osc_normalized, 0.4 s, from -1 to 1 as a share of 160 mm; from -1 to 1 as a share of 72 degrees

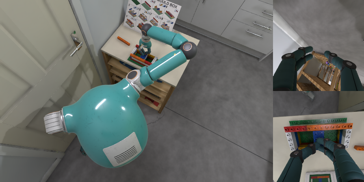R 345 -444 849, 0 1 -100, 86 52 1, 0, tips 0 -4 144, 12 3 146, -12 4 146. L 7 320 234, -68 31 -66, 1 -90 -43, 30, tips 0 24 146, 12 -23 147, -12 -23 147. Base. Camera -267 -17 1828, 35 -21 -91, -48 -88 2

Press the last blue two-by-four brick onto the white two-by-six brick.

[0.009, 0.001, -0.088, 0.000, 0.000, 0.000, 1.00, 0.000, -0.008, 0.013, 0.000, 0.008, 0.010, 0.000, 0.003, 0.010, 0.000, 0.000, 0.000, 0.000, 0.000, 0.000, 0.52, 0.000, 0.000, 0.000, 0.000, 0.000, 0.000, 0.000, 0.000, 0.000, 0.000, 0.000, 0.000]
